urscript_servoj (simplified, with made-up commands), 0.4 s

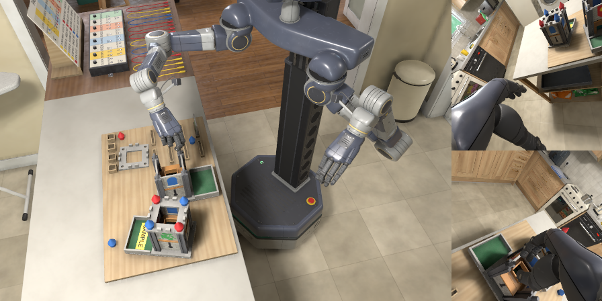R joints 29 91 -76 73 111 -74 -43, 533 -42 223, 2 2 -100, 9 100 2, 22, tips 15 28 125, 24 65 125, 6 65 126, -10 40 66, -22 39 59. L joints -78 -67 147 121 91 -113 6, 275 411 279, 0 0 -100, -100 0 0, 96, tips 15 12 123, 21 -106 124, 4 -106 125, -13 -107 122, -28 -104 102. Torso joints 540. Base. Camera 970 745 1219, -41 -49 -77, -74 67 -3
right: servoj([0.5141, 1.5802, -1.3288, 1.2705, 1.9404, -1.2917, -0.7497])
right: rq_move(196)
right: set_thumb([0.015, 0.028, 0.125])
right: set_index([0.024, 0.065, 0.125])
right: set_middle([0.006, 0.065, 0.126])
right: set_ring([-0.010, 0.040, 0.066])
right: set_little([-0.022, 0.039, 0.059])
left: servoj([-1.3584, -1.1746, 2.5723, 2.1057, 1.5840, -1.9757, 0.0974])
left: rq_move(0)
left: set_thumb([0.015, 0.012, 0.123])
left: set_index([0.021, -0.106, 0.124])
left: set_middle([0.004, -0.106, 0.125])
left: set_ring([-0.013, -0.107, 0.122])
left: set_little([-0.028, -0.104, 0.102])
set_torso([0.540])
set_base([0.000, 0.000, 0.0000])

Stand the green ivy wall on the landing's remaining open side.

right: servoj([0.6289, 1.5187, -1.3139, 1.3742, 2.0250, -1.4595, -1.0167])
right: set_little([-0.021, 0.039, 0.059])
left: servoj([-1.3588, -1.1760, 2.5727, 2.1051, 1.5846, -1.9757, 0.0983])
